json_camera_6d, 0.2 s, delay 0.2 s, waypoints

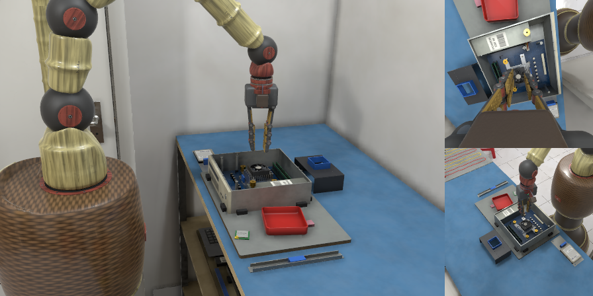R 111 -13 1391, 0 93 38, -100 1 -2, 26. Camera 686, 1 -92 -39
{"arm": {"position": [0.111, -0.013, 1.391], "rotation": [0.023, 0.378, -0.925, -1.000, 0.007, -0.022], "gripper": 0.026}}

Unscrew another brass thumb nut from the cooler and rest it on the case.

{"arm": {"position": [0.126, -0.020, 1.473], "rotation": [-0.139, 0.379, -0.915, -0.990, -0.059, 0.126], "gripper": 0.026}}
